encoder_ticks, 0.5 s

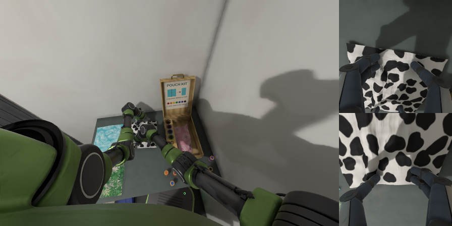R joints -54 32 44 39 -58 107, 385 292 21, 1 -1 -100, 35 -93 1, 66, tips 0 -42 145, 12 40 146, -12 41 146. L joints 23 20 63 39 -86 84, 564 356 21, -1 2 -100, 36 -93 -2, 66, tips 0 42 146, 12 -41 147, -12 -42 147. Torso joints 723. Base. Camera 105 19 918, 56 12 -82, 22 -98 0
1435,2413,2544,2486,1388,3267,66,0,-42,145,12,40,146,-12,41,146,2312,2273,2770,2493,1070,3005,66,0,42,146,12,-41,147,-12,-42,147,723,0,0,2048

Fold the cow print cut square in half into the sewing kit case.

1435,2422,2517,2494,1402,3253,66,0,-42,145,12,41,146,-12,41,147,2312,2278,2751,2494,1081,2996,66,0,42,145,12,-41,147,-12,-41,147,723,0,0,2048
